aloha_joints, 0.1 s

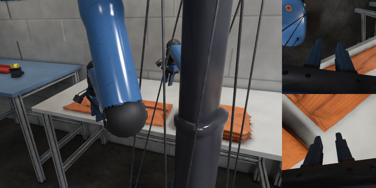R joints 28 -14 125 5 -102 63, 351 -335 179, 17 0 -99, 99 1 17, 30. L joints -17 -39 141 -5 -85 -72, 260 182 186, 28 0 -96, 96 1 28, 30. Torso joints 816. Base. Camera -444 493 599, 72 -57 -40, -63 -78 -3
[-0.303, -0.687, 2.453, -0.084, -1.488, -1.264, 0.32, 0.492, -0.241, 2.182, 0.089, -1.786, 1.095, 0.32, 0.816, 0.000, 0.000, 0.000]

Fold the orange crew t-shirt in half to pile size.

[-0.311, -0.691, 2.455, -0.087, -1.485, -1.256, 0.32, 0.496, -0.244, 2.185, 0.090, -1.786, 1.091, 0.32, 0.816, -0.022, -0.010, 0.000]
